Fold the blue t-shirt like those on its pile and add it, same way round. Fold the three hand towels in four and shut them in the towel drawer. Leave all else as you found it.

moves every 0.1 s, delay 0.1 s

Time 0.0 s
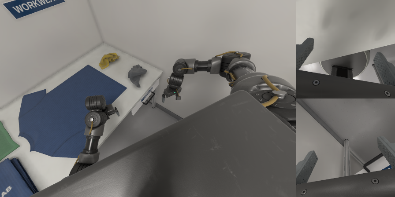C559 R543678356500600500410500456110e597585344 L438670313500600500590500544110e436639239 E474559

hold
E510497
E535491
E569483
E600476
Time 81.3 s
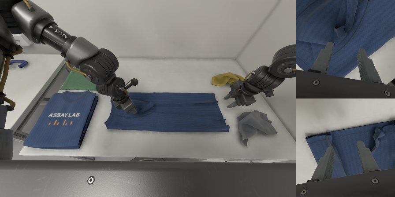C554 R614627326500599514495514401041e652541273 L485624320522597514553500415044e425517327 E503554

E607471
E634464
E652460
E659458
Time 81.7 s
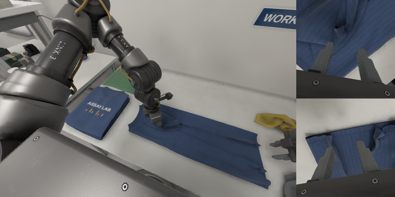C548 R643629272506599512456514411041e656543208 L522626318526597504515500401044e470519348 E526548

E655459
E639463
E615469
E581478
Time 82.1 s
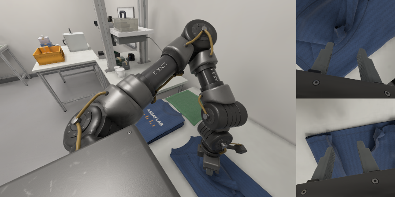C538 R637633170512599506410514460041e607547113 L573630283522597487448500414044e552523339 E566537

hold
hold
hold
hold
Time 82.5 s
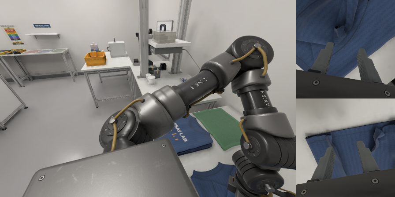C535 R626634150513599504404514474041e588548097 L581631271520597484436500423044e569524330 E575535

hold
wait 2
R494494511499493501500 L508495504501507501500
R488488523498485502500 L516490508501514501500
R484484532498480503500e516482520 L522486512501518501500
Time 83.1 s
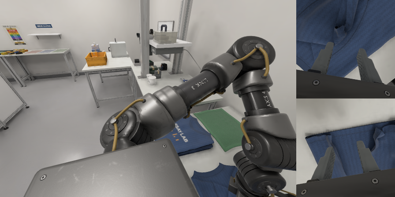C535 R625633152512599504406513470041e589547100 L583630272519597483432500427044e568523333 E575535

R484484534498480503500e517476524 L522487513501519501497
R484484533498480503500e517475527 L521487512501519501497
R484485532498480503500 L520488510501519501500
R484487531498480503500 L519489510502518501500
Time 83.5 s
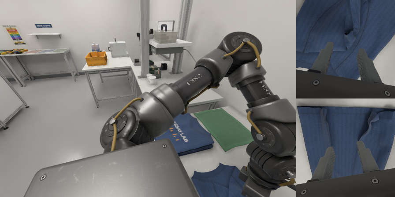C535 R619626164508600504416509446041e596538108 L591625276513597480416500446041e564521337 E575535

R484487532498480503500 L519490510502518501500e497492499
R484489534498480503500e516477534 L517492510502518501500e498492496
R484490534498480504500e515476537 L516493509501518500500
R485491533498480503500e514478538 L515495508502517499500e501500497
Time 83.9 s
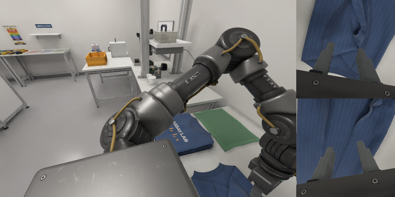C535 R613622176504600502433504426041e602531121 L598621280506598480406500467041e563518336 E575535

R485493533498480503500 L515495508504516498500e503504498
R485495533498480501500 L514496508505515498500
R486496534499480499500 L514496508505515497500
R486496534499481498500 L514496508505515497500
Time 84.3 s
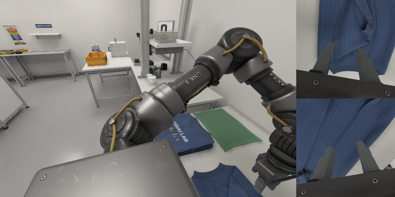C535 R608619187501600500452500413041e605526131 L603619282505598483401502485041e564519335 E575535

R486496534499481498500 L513496508505514497497
R486497534499481498500 L514496508505514497500e504498492
R486497535500481497497 L513497508505514497500e505503494
R487497535500480497500 L513497507505515497500e504502495
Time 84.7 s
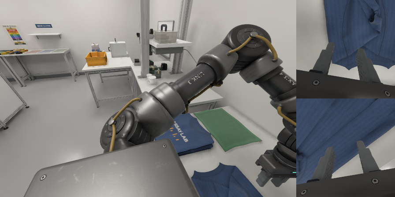C535 R603618200504600499475500403041e609524146 L608618285506599488400506505038e565517332 E575535

R486497536499480497500 L513498508505515498500
R486497536499480498500 L512497507505515498500
R486498536499481498500e498492544 L512497507505514497500
R487498535500481498500 L511497506505514497500e502499494
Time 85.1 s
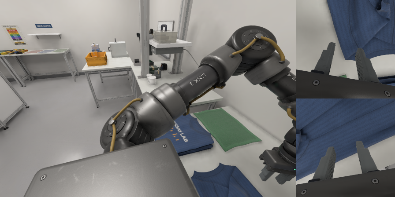C535 R598617213508600499501499400038e611521162 L613617288507600493403508525038e567518329 E575535

R487498535499481497500 L511497506504515497500
R487498536499481497500 L510498506505515497500e503503497
R487498537499481497500 L511498506505515497500e503504498
R486498538500480497500 L509499505505514497500
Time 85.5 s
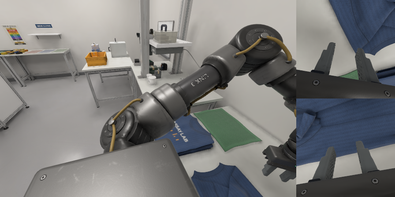C535 R593616226511599500525497403038e609519178 L617616290509600497410510543038e567517327 E575535

R486498537500480497500 L509499504504514497500
R486498537500480498500 L508499504505515497500
R487499537499481498497 L508498504505515498500e502500496
R487500538499481497500 L507499503505515498500
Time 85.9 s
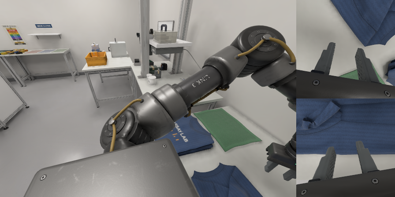C535 R588616242514599503552495415038e604518196 L621616292513599502422509562038e569518325 E575535

R488500536499482497497 L506499503504513498500
R491499524500488498500 L503500502503509498500
R496499511
hold
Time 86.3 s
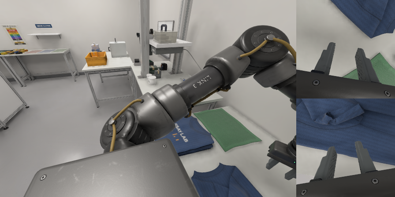C535 R584616253517599504567492427035e600518205 L623616293516599504432508573038e569518324 E575535

hold
hold
hold
hold
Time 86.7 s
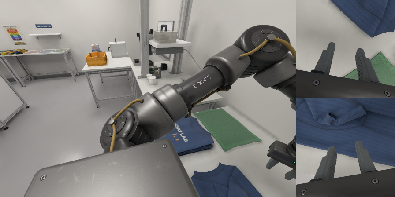C535 R584616254517598505567492427035e600518205 L623616293516599505433508573038e569518325 E575535

hold
hold
B500500498
B500500494
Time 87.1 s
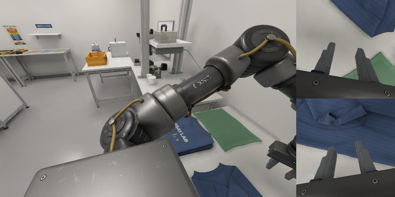C535 R584616254517598505567492426035e600518205 L623616293516599505432508573038e569517325 E575535

B500500487
B500500479
L501500498 B500500471
R500500498 B500500464
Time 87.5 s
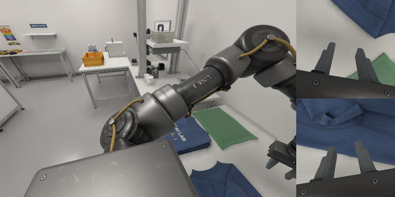C535 R584616254517598505567492426035e600518203 L623616293516599505432508573038e570518324 E575535

B500500457
B500500451
B500500445
B500500439
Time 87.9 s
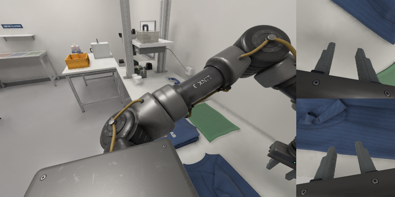C535 R584616253517598505567492426035e600518205 L623616293516599505432508573038e569518324 E575535

B500500433
L500499499500501500500 B500500429
R500500499 B500500425
L500499499 B500500421
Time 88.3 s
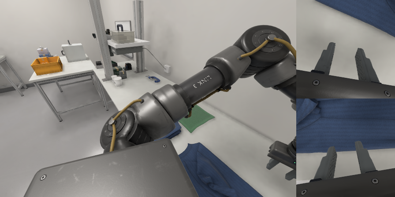C535 R584616253517598505567492426035e600518205 L623616293516599505433508574038e569518324 E575535

L500500499 B500500418
B500500415
R500499499 L500500499 B500500412
B500500412
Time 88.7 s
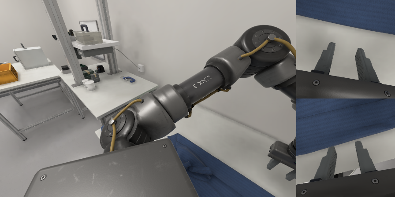C535 R584616253517599505567492426035e600518201 L623616293516599504433508574038e572518322 E575535

B500500410
B500500409
B500500411
B500500412
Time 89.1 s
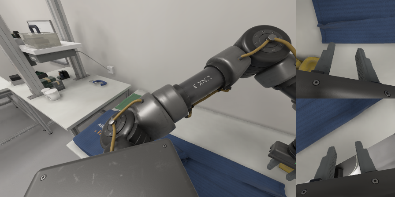C535 R584616253517599505567492426035e600518201 L623616293516599504433508574038e572518322 E575535

B500500413
B500500416
B500500419
B500500422
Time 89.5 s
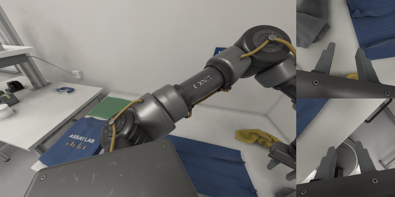C535 R584616253517599505567492426035e600518205 L623616293516599504433508574038e569518324 E575535

B500500425
B500500431
B500500436
R499500501 B500500442
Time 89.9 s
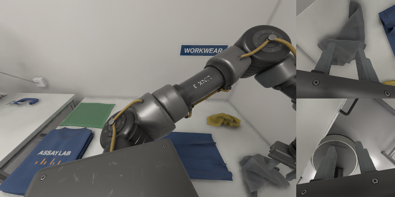C535 R584616253517599505567492426035e600518205 L623616293516599505433508574038e569518324 E575535

L499500501 B500500447
B500500453
B500500460
B500500467
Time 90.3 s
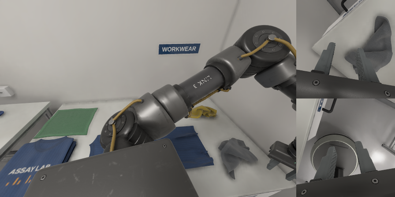C535 R584616253517598505567492426035e600518203 L623616293516599505433508574038e570518324 E575535

L499499501 B500500474
R500500501 B500500481
B500500489
L500500502500499500500 B499500496
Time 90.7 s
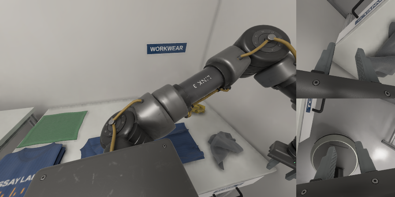C535 R584616254517598505567492426035e600518205 L623615293516599505433508574038e569518325 E575535

B493500500
L499500501 B483500501
R498499500 B472500500
R496498499 B462500500
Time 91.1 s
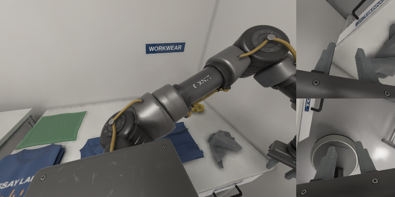C535 R583616253516599504567492426035e599518204 L622616293516599505432507573038e567518324 E575535

B453500500
B445500500
B437500500
B432500500
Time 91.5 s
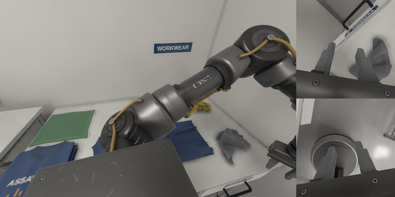C535 R583616254516599505567492426035e596518204 L622616293516599505432508573038e565518324 E575535

B430500500
B428500499
B428500499
B431500500
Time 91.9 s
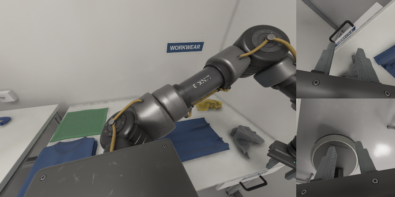C535 R584616254517598505567492426035e597518204 L623615293516599505432508573038e565518324 E575535

B434500500
B440500500
B447500500
B456500500
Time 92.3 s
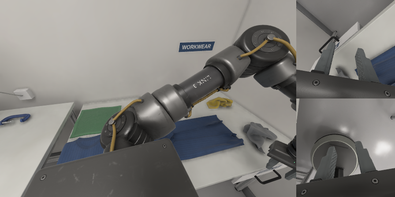C535 R584615254517598505567492426035e599518205 L623615293517599505432508573038e567518324 E575535

B464500500
B475500499
B487500500
B496500504
